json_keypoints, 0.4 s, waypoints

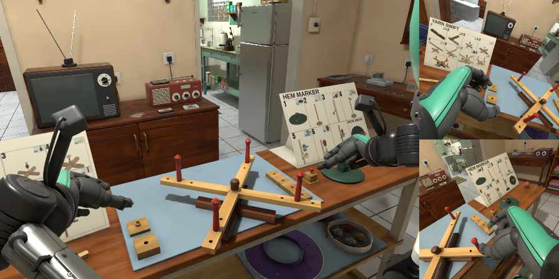R 257 -188 227, 72 7 -69, 12 -99 2, 24, tips 15 20 124, 15 74 126, 6 44 74, -10 41 66, -21 39 59. L 443 263 284, 7 -79 -62, -100 -9 0, 48, tips 15 -15 124, 21 -78 125, 4 -78 125, -12 -79 122, -27 -81 109. Base. Camera 62 443 552, 61 -68 -40, -75 -66 -2
{"right": {"points": [170.0, -196.9, 309.3, 254.2, -166.3, 226.5, 259.5, -210.5, 227.5], "thumb": [15.2, 19.6, 124.3], "index": [15.2, 74.3, 125.6], "middle": [6.5, 43.8, 74.2], "ring": [-9.8, 40.6, 65.5], "little": [-21.4, 39.0, 59.2]}, "left": {"points": [434.6, 357.1, 357.9, 408.6, 259.8, 284.2, 476.5, 265.8, 283.9], "thumb": [15.0, -15.2, 124.4], "index": [21.0, -78.4, 125.2], "middle": [4.1, -78.3, 125.4], "ring": [-12.4, -78.7, 121.6], "little": [-27.5, -80.8, 109.3]}, "base": [0.0, 0.0, 0.000]}

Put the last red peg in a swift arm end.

{"done": true}
